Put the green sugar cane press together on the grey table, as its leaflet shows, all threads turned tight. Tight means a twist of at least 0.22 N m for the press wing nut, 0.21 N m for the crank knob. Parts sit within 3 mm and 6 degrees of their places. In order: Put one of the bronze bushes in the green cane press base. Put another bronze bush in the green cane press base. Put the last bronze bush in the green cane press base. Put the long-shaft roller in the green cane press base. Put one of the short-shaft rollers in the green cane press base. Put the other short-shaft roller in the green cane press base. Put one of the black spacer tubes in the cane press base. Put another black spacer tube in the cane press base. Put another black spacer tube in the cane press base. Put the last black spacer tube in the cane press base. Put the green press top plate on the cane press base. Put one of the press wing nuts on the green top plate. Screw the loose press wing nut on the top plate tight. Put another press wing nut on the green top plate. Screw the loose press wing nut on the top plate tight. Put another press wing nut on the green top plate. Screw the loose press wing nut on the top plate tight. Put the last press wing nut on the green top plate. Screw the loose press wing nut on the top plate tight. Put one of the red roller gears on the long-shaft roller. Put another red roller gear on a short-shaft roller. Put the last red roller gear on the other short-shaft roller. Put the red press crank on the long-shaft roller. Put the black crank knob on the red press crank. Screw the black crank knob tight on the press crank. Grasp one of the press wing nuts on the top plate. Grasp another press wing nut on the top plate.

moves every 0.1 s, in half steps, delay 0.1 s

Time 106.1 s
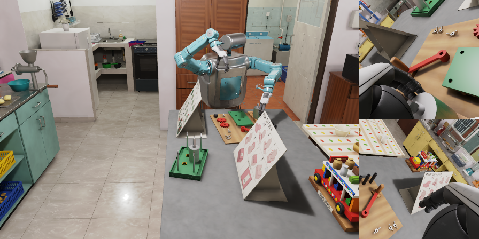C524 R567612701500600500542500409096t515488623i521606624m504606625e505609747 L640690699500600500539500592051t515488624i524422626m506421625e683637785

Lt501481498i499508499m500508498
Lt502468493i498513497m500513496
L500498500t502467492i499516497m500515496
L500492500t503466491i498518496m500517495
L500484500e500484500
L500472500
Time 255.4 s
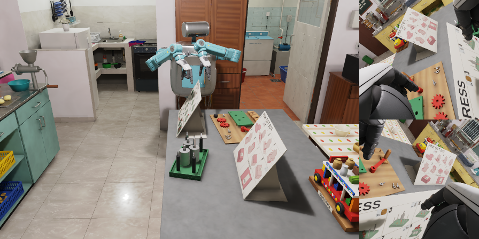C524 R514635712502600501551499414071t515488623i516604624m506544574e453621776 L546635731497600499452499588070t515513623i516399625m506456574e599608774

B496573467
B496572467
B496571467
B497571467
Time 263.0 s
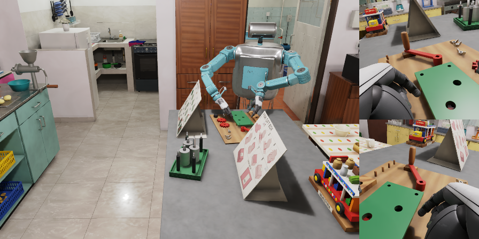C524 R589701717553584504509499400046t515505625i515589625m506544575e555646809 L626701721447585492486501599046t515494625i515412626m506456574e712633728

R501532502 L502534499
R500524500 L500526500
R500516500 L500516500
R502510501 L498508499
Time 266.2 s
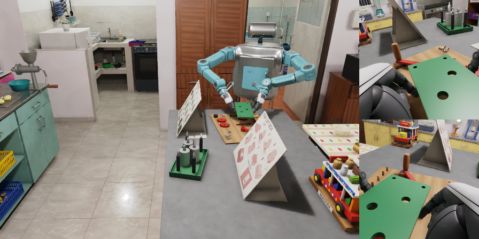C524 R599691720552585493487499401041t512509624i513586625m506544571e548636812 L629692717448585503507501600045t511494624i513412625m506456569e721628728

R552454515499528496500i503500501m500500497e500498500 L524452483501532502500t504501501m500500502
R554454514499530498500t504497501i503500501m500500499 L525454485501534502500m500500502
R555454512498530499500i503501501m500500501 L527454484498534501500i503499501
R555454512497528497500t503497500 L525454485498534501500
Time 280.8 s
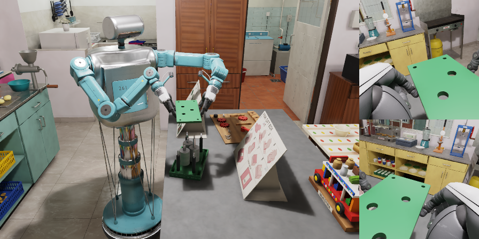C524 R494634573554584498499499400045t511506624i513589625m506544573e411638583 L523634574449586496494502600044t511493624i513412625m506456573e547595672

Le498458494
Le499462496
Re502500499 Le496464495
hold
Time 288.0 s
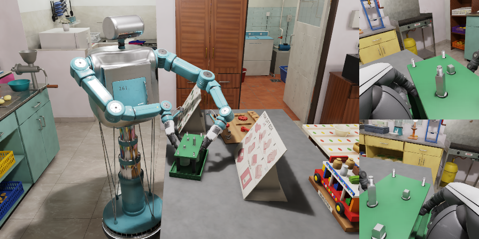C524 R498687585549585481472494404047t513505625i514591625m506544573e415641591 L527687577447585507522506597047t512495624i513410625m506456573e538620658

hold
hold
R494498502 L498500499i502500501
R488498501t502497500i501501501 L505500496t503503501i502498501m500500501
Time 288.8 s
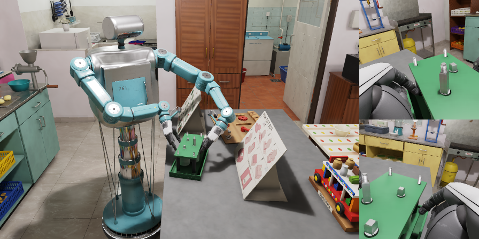C524 R495687586550585481473495404052t515501625i515593625m506544574e413643590 L529687577447584507522506597053t515499624i515407625m506456574e536621655

R492498502 L508498498
hold
hold
hold
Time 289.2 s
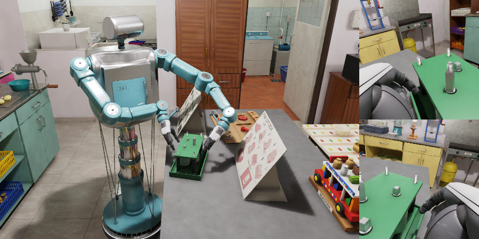C524 R493687586550585481473495404055t515499625i515594625m506544574e411643589 L531687576447584507523506597055t515500624i515405625m506456574e535621653

R498482499 L502482501
R492464494501498502500 L505460505499502498500
R476454480501494504500 L519444516498506492500
R456452462502488508500 L533434528496510487500
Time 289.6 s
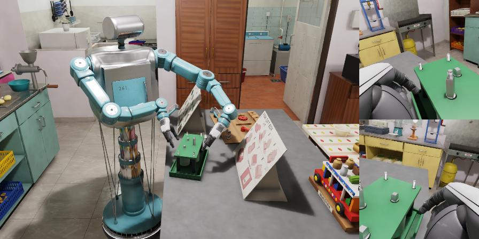C524 R492682586549585482474495404055t515499625i515594625m506544574e411642588 L532682577448585508524506597055t515500624i515405625m506456574e537619655

R437458443503484512500 L549426541497516480500
R421462433504480513500 L560422552496520476500t500496500i500503500
R416464428504478515500e405468420 L566422559493520475500t500491500i500508500
R416464428504478515500e403458427 L566424560493520475500t500487500i500512500
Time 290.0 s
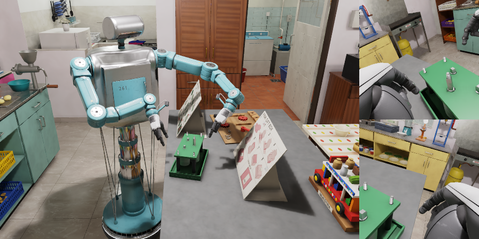C524 R477673573544589490487495401055t515499625i515594625m506544574e397640573 L544666587463593510536505593052t515499624i515407625m506456574e543608664

R416464428502478516500e400454438 L566424560493522475500t500488500i500512500
R416464428502478516500e399452449 L566424559491522474500t500489500i500512500
R414466428500478516500e398448460 L564426559489522474500t500490500i500512500
R414466430500478516500e397446472 L562430558490520478500t500491500i500512500
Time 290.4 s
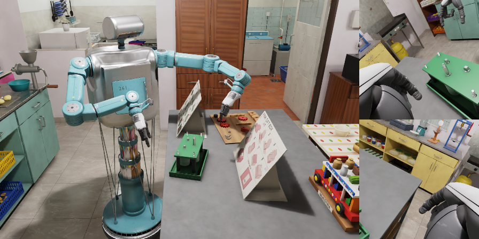C524 R458665558534594498504497400055t515499625i515594625m506544574e375630559 L559650600484598507551502586031t515485624i515422626m506456574e547599675

R416464430500478516500e400444482 L553438550491516482500t500491500i500513500
R416464428500480516500e402442492 L544452538492514486500t500491500i500508500
R416466428498480517500e409444500 L530468525495510489500t500491500i500506500
R416466430498478515500e409444509 L519480516496506493500t500499500i500504499
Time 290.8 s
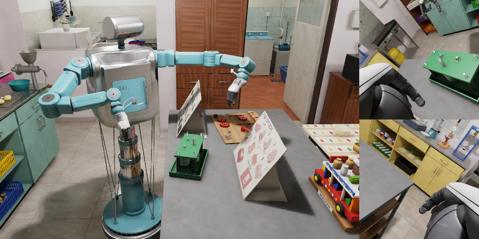C524 R439657543522598503521498402055t515499625i515594625m506544574e353618555 L570637609497600501561501579014t515474624i515435626m506456574e548593682

R414466430498478515500e417454517 L508490508t501496499i501509498m500500498
R416464430496478516500e427456520 Lt500497500i500501500m501500500
R417466432496478516500 Lt500497500i500502500m501500500
R420468435496480516500 Lt500500501i499497501m500500501
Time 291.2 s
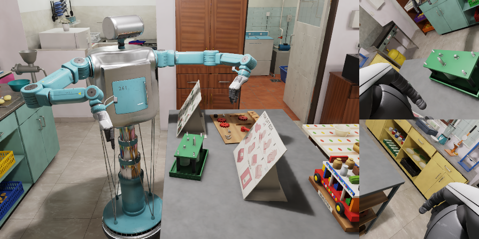C524 R421650527510599503537499407055t515499625i515594625m506544574e335607558 L572635611500600500562500578007t515470624i516440625m507456573e548592683

R433472444495482514500 Lt500499500
R446478455494486510500
R462486469496490507500 Lt500499500i500499500
R476490482497494505500
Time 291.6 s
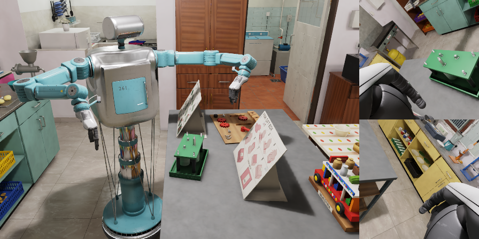C524 R407645516502600500548500412055t515499625i515594625m506544574e326601562 L572635611499600500562500578007t515469624i515438625m506456574e548592683

R489494491
hold
hold
hold
B498501500
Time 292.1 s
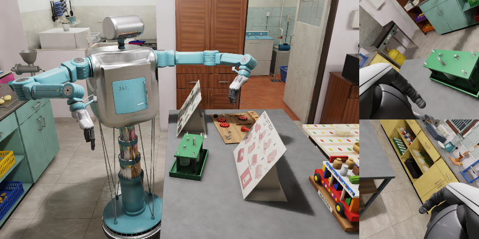C524 R404643514500600500549500413055t515499625i515594625m506544574e324600563 L572636611499600500562500578007t515469625i515438625m506456574e548592683

B493503499
R501500502 B487506497
B480509496
B473511495
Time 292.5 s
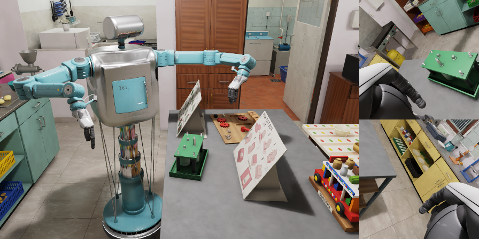C524 R403644519500600500549500413055t515499625i515594625m506544574e324600567 L571636614499600500563500578007t515469625i515438625m506456574e547592686

B467514494
B462517493
B457519492
B452521492
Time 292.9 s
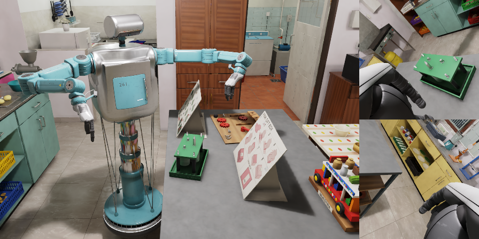C524 R399644536500600500547500412055t515499625i515594625m506544574e320601584 L568636628499600500564500577007t515469625i515438625m506456574e546592699

B447523491
B443524490
B441526489
B439527488
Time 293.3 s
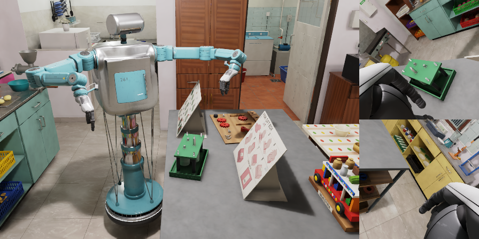C524 R392644563500600500545500410055t515499625i515594625m506544574e315601612 L564636650499600500567500575007t515469625i515438625m506456574e545592720

B438528488
B437528489
B436528489
B437528488
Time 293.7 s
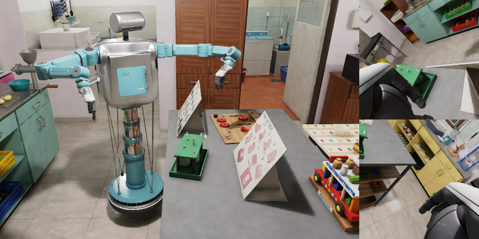C524 R386644594500600500541500409055t515499625i515594625m506544574e311601646 L561636675499600500569500572007t515469625i515438625m506456574e544592746

B439527488
B441526489
B443525490
B447523491
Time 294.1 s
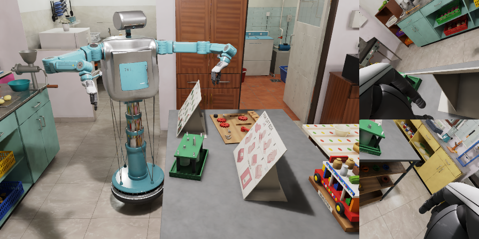C524 R380644625500600500538500408055t515499625i515594625m506544574e307601680 L559636700499600500572500570007t515469625i515438625m506456574e544592772

B451521491
B455519492
B461517493
B467515494
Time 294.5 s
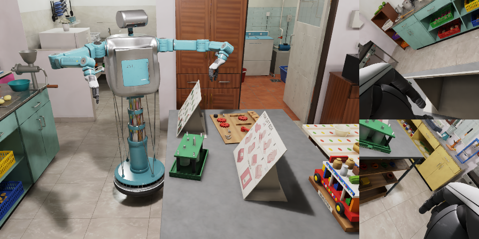C524 R377644650500600499536500407055t515499625i515594625m506544574e305601708 L557635719499600500574500568007t515469625i515438625m506456574e544592793

B472512495
B478509496
B486506497
B493504498
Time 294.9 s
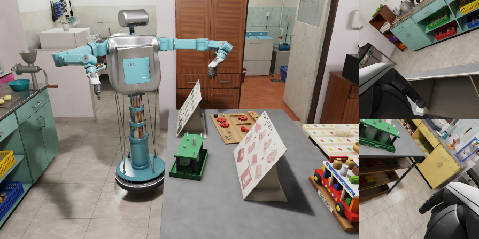C524 R376643663500600499534499406055t515499625i515594625m506544574e305601723 L557635730499600500575501567007t515469625i515438625m506456574e545592804

B496504497
B495512492
B490526483
L504500505500500500500 B484539473
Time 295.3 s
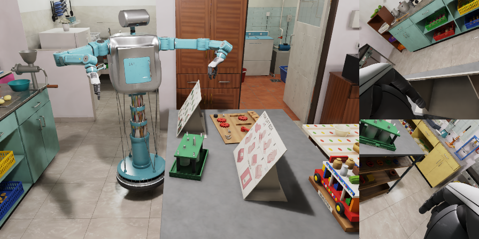C524 R375644666500600500532500405055t515499625i515594625m506544574e306601728 L557635730500600500576500565007t515469625i515438625m506456574e547593806

B480547467
B479551465
B480550466
L499502498 B482543470
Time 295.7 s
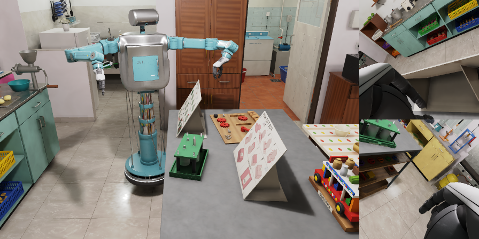C524 R379643687500600499523499403055t515499625i515594625m506544574e315601753 L567635731500600500582500557007t515469625i515438625m506456574e562592807

B486533477
B492520486
hold
hold
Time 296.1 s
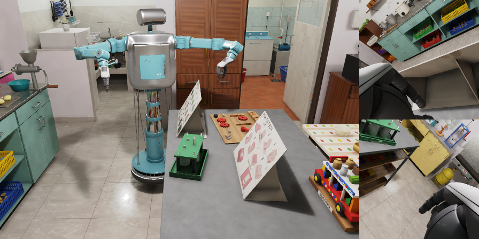C524 R383643698500600499516499401055t515499625i515594625m506544574e323601771 L573636731499600500585500552007t515469625i515438625m506456574e574592807

hold
hold
hold
hold
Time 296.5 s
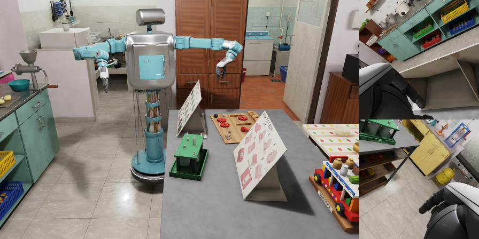C524 R382644697500600500517500401055t515499625i515594625m506544574e323601771 L572636731500600500585500552007t515469625i515438625m506456574e574592807

hold
hold
hold
hold
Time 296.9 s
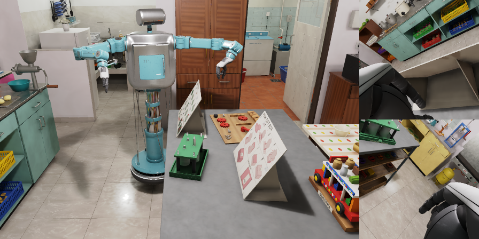C524 R382644697500600500517500401055t515499625i515594625m506544574e323601771 L572636731500600500585500552007t515469625i515438625m506456574e574592807

hold
hold
R500498500e499506498 L500498500e500506500
Re499512498 Le501510502
Re499514498 Le502512499
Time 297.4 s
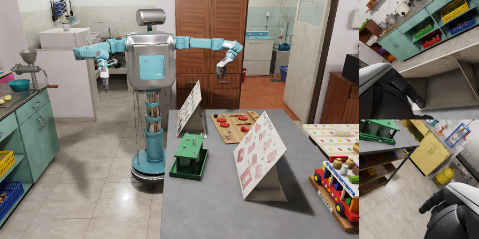C524 R382643697500600500517500401055t515499625i515594625m506544574e323601771 L572635731500600500585500552007t515469625i515438625m506456574e574593807

Re499514498 Le502514499
Re499516496 Le501518498
R500498500e499520496 L500498500e501518498
Re501522496 Le501520498
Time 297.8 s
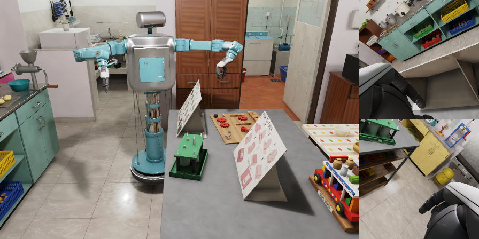C524 R382644697500600500517500401055t515499625i515594625m506544574e323604770 L572636731500600500585500552007t515469625i515438625m506456574e574596807

Re500524494 Le501522496
Re500526492 Le501526496
Re502530491 Le500528494
Re502528491 Le500524494
